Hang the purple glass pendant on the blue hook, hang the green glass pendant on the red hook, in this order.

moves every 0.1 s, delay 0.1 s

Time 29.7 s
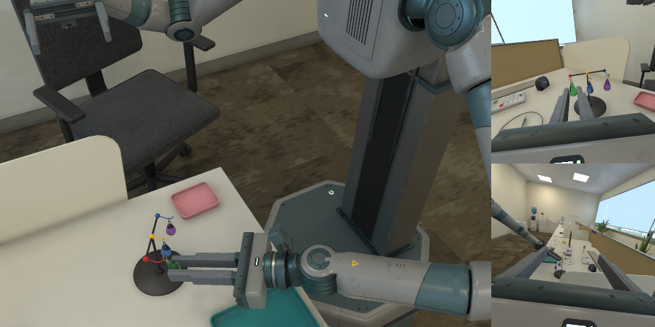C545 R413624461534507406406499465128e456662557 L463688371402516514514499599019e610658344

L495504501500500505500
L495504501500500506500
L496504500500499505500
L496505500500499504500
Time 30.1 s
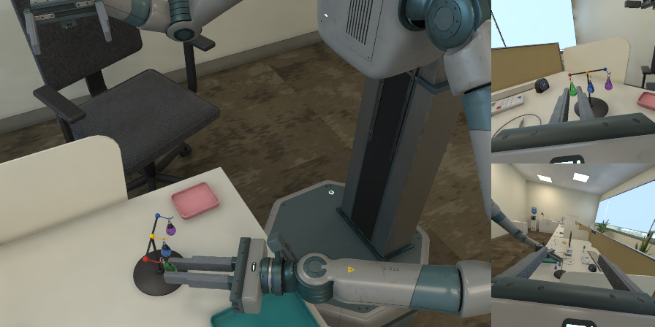C545 R413624461534507406406499465128e456662557 L461690371402510515515500599019e611667352

L497504500500499503500
hold
L499501501
hold
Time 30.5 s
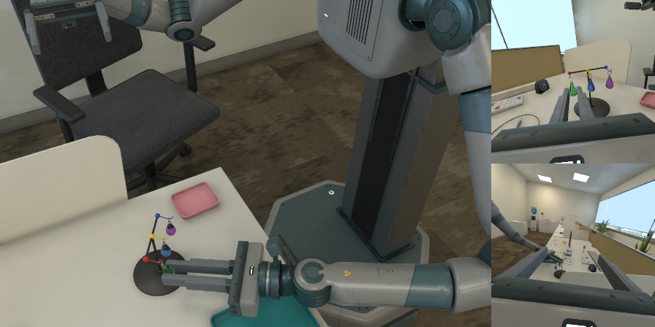C545 R413624461534507406406499465128e456662557 L460692372401507514514500599019e611674359

hold
hold
L501499500500500500516
hold
hold
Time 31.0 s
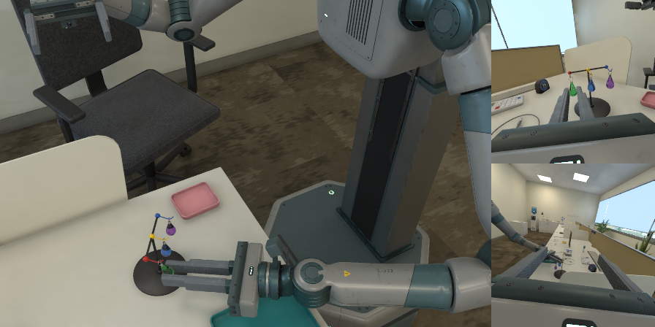C545 R413624461534507406406499465128e456662557 L460692371401507514514500599026e611675359

hold
L502499501
L506498500
L513497499
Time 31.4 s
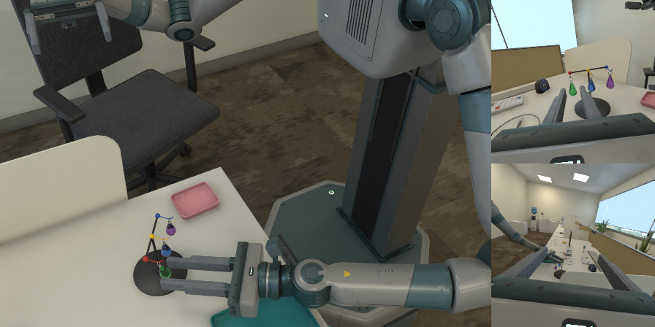C545 R413624461534507406406499465128e456662557 L460692371401507514514500599035e611675359

L525495497
L535493496
L544489495
L547485495
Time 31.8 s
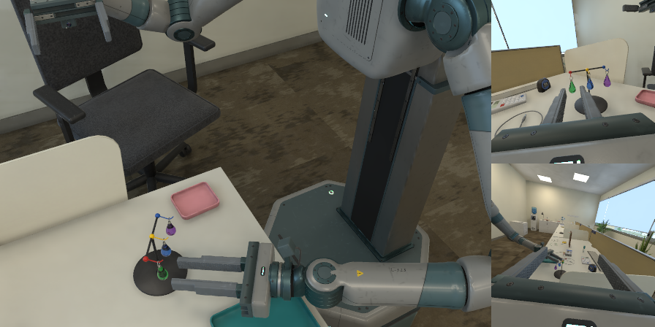C545 R413624461535507406406499465128e456662557 L467691370401507514514500599035e618673360

L545482495
L539481496
L529483497
L520487498
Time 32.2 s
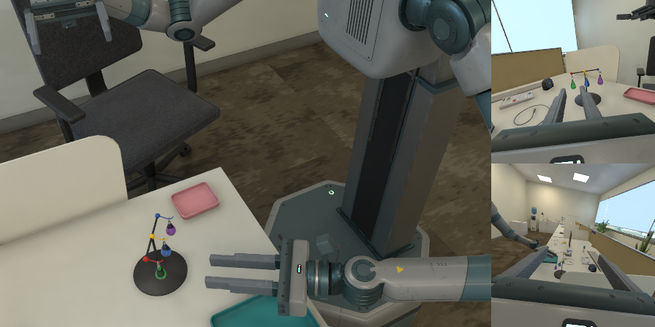C545 R413624462534507406406499465128e456662557 L482686368401507514514500599035e633667361

L510492499
hold
hold
L501499501
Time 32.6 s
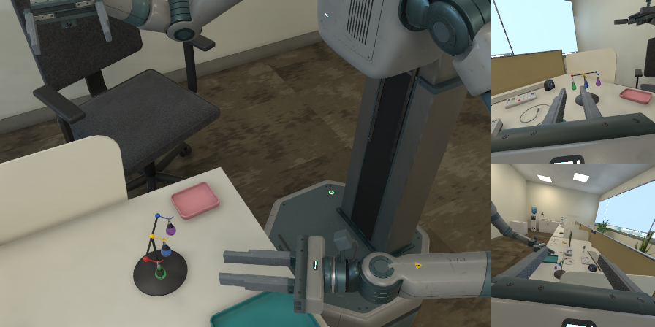C545 R413624461534507406406499465128e456662557 L487683368401507514514500599035e637665361

hold
hold
hold
hold
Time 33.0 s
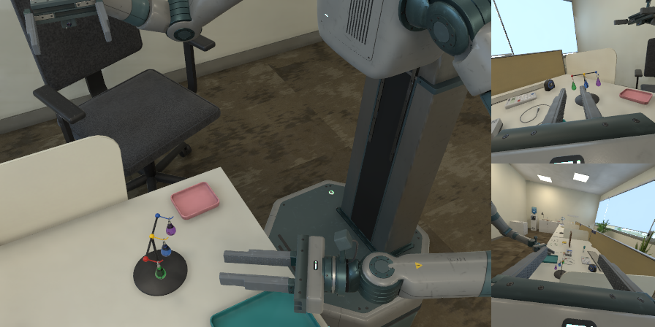C545 R413624461535507406406499465128e456662557 L487682368401507514514500599035e638665362

hold
hold
hold
hold
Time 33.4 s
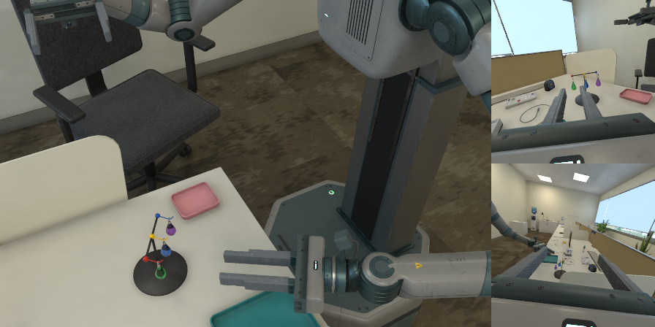C545 R413624461534507406406499465128e456662557 L487683368401507514514500599035e638665362

hold
hold
hold
hold
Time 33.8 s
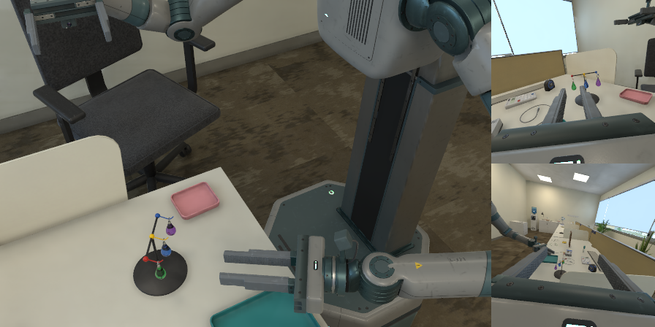C545 R413624461534507406406499465128e456662557 L487683368401507514514500599035e638665362

done
